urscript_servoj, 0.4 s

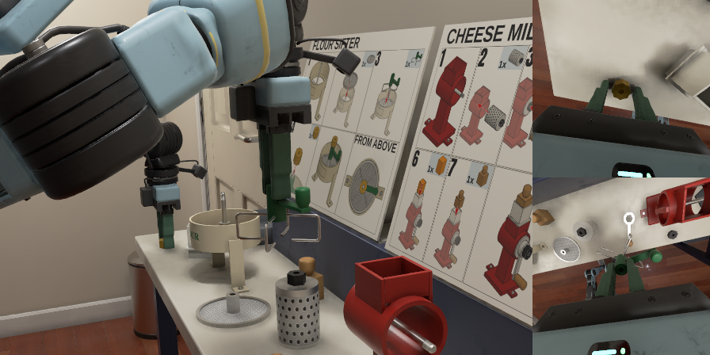R joints 150 60 -96 105 -69 106 -132, 454 -328 240, 0 1 -100, -2 -100 -1, 20. L joints 123 65 -101 119 -91 84 -127, 439 317 16, -1 1 -100, 0 -100 -1, 43. Torso joints 383. Base. Camera 207 -1016 388, 32 93 -19, 94 -33 -5
servoj([2.6180, 1.0431, -1.6708, 1.8255, -1.1966, 1.8512, -2.2989]) # right
rq_move(208) # right
servoj([2.1544, 1.1379, -1.7618, 2.0714, -1.5963, 1.4660, -2.2099]) # left
rq_move(156) # left
set_torso([0.383])
set_base([0.000, 0.000, 0.0000])

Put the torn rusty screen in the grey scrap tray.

rq_move(255) # right
servoj([2.1704, 1.1403, -1.7480, 2.0746, -1.5778, 1.4869, -2.2101]) # left
rq_move(144) # left
